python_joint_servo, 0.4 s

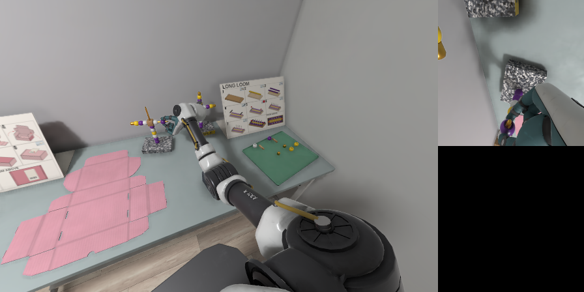R joints 52 7 66 36 -72 142, 756 -201 172, 81 58 -3, -1 -3 -100, 10, tips 15 29 124, 16 63 125, 7 45 63, -10 43 56, -22 42 51. Torso joints 305. Base. Head -35 41. Camera 93 -52 628, 56 -43 -70, -58 -81 4
arm.servo_j([0.899, 0.130, 1.158, 0.627, -1.262, 2.485])
arm.gripper.move(0.010)
arm.move_thumb(0.015, 0.029, 0.124)
arm.move_index(0.016, 0.063, 0.125)
arm.move_middle(0.007, 0.045, 0.063)
arm.move_ring(-0.010, 0.043, 0.056)
arm.move_little(-0.022, 0.042, 0.051)
torso.move(0.305)
base.move(0.000, 0.000, 0.000)
head.move(-0.620, 0.721)

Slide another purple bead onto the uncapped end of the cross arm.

arm.servo_j([0.920, 0.101, 1.122, 0.599, -1.243, 2.486])
arm.gripper.move(0.000)
arm.move_thumb(0.015, 0.037, 0.122)
arm.move_index(0.017, 0.056, 0.123)
arm.move_ring(-0.010, 0.043, 0.057)
head.move(-0.621, 0.722)
